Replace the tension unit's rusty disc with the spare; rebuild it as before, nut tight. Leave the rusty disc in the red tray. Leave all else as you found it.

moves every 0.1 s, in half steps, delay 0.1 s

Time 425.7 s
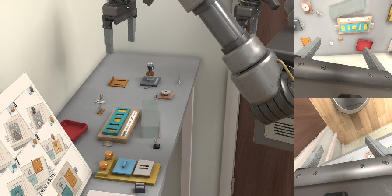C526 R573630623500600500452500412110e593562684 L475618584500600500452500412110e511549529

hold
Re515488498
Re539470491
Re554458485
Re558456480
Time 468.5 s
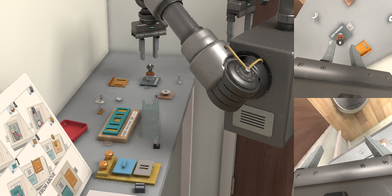C526 R570630638500600500439500421110e625539672 L496652649500600499408500462036e494571585

L502540504
L499530498
L502520499
L502510499
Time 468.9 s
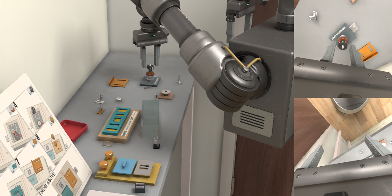C526 R570630638500600500439500421110e625539672 L496660650500600500408500462036e493576588

hold
hold
hold
L500500500500500500464
hold
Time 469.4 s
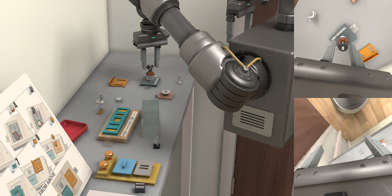C526 R570630638500600500439500421110e625539672 L496660650500600500408500462036e493577588

hold
hold
hold
hold
L500492500
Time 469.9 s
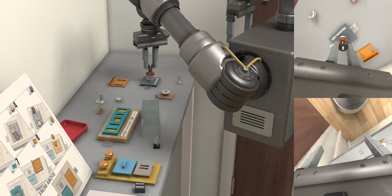C526 R570630638500600500439500421110e625539672 L496661650500600500408500462022e493577588

L500478500
L499462498
L497450493
L493458477
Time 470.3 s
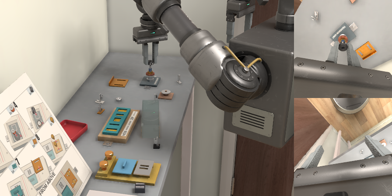C526 R570630638500600500439500421110e625539672 L496655650500600500408500462022e494575588

L485482452500502500500e472476453
L475508428e447486435
L469524409499504498500e431498422
L467532399499504498500e429506417
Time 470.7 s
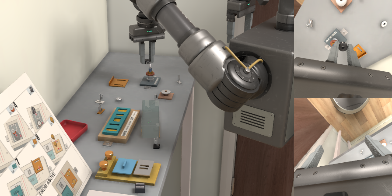C526 R570630638500600500439500421110e625539672 L492654636500600500407500463022e485570574

L467536399500504500500e434510415
L470544406e443518424
L476556421500502500500e450528441
L483562444
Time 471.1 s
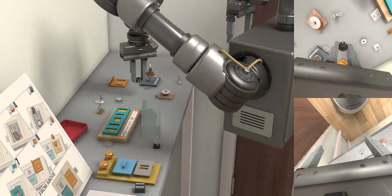C526 R570630638500600500439500421110e625539672 L486661618500600501406500465022e474572561

L490558472
L497548493
L500532500
L502516499
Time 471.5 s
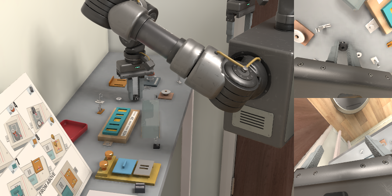C526 R570630638500600500439500421110e625539672 L484673612500600500406500465022e468579557

L500506500
hold
L500500500
hold
L500500500500502500512
hold
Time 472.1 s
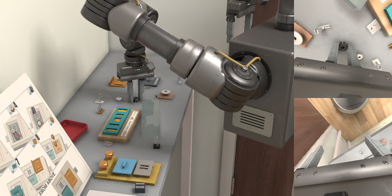C526 R570630638500600500439500421110e625539672 L484674612500600500406500465022e467581557

hold
hold
hold
hold
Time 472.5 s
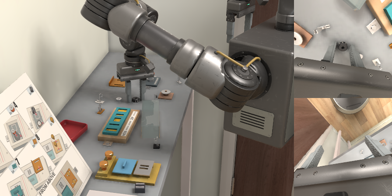C526 R570630638500600500439500421110e625539672 L484674612500600500406500466034e467581557

L500492500
L500482500
L501462502
L503438507
L509430527500498500491e532454510
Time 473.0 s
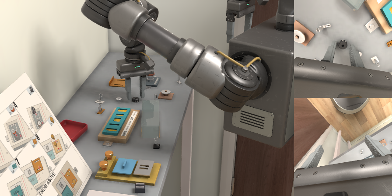C526 R570630638500600500439500421110e625539672 L484670613500600500406500466034e468579556

L518440553
L525454576498498501500
L529464590498496501500
L531470595500496500500
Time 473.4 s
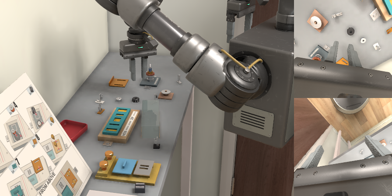C526 R570630638500600500439500421110e625539672 L487657622500600500406500465025e476571563

L532470593e567492578
L530474587502498499500e569496573
L524486574
L518510553500498500500
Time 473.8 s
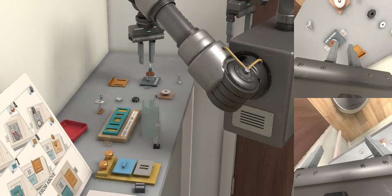C526 R570630638500600500439500421110e625539672 L495651644501600500407500463025e493570583

L509540531
L504552514
L499548503
L499536498
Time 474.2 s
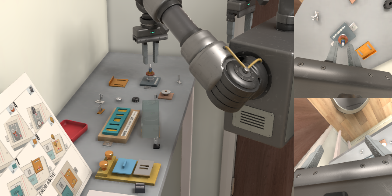C526 R570630638500600500439500421110e625539672 L496657650501600499407500462025e494575588

L500526500
L502514499
L500506500
hold
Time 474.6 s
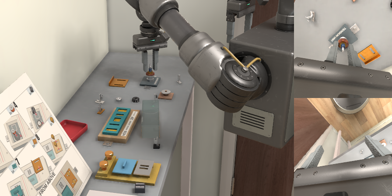C526 R570630638500600500439500421110e625539672 L496663650500600500407500462025e492579589

hold
hold
L500500500500500500475
hold
hold
